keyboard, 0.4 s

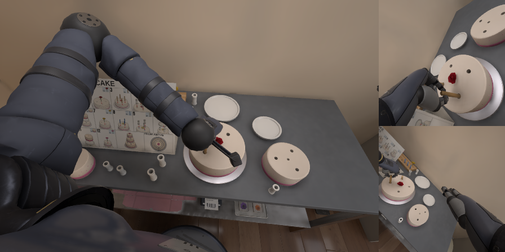R 406 252 172, -2 100 3, -15 -3 99, 29, tips 56 104 74, 27 143 97, 4 154 102, -18 145 98, -40 123 85. L 59 507 318, -16 98 14, -58 2 -81, 2, tips 15 -33 124, 16 -55 126, 6 -45 63, -10 -43 56, -22 -42 51. Base. Head 25 53. Camera 665, 0 80 60, 100 0 0

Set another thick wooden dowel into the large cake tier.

R> a1 w2 L> d1 r5 s1 z11 thumb -1 12 1 index -2 -17 1 middle 0 0 2 ring 0 1 2
